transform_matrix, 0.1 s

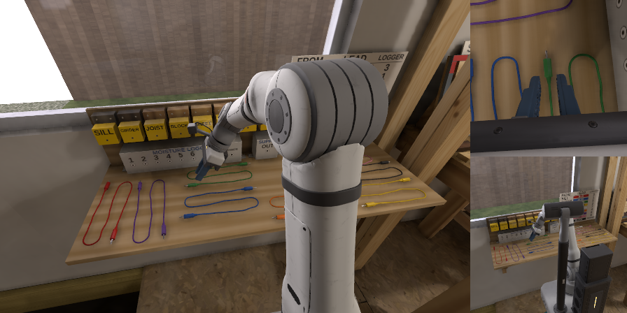R 524 176 52, -1 50 -86, 100 2 0, 20. Base. Head -9 38. Camera 9 137 514, 78 -12 -61, -15 -99 0
matrix: -0.017 1.000 -0.007 0.524 0.863 0.018 0.505 0.176 0.505 0.003 -0.863 0.052; gripper: 0.020
base: 0.000 0.000 0.000
head: -0.152 0.660

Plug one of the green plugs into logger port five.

matrix: -0.028 1.000 -0.012 0.522 0.862 0.030 0.505 0.189 0.506 0.004 -0.863 0.027
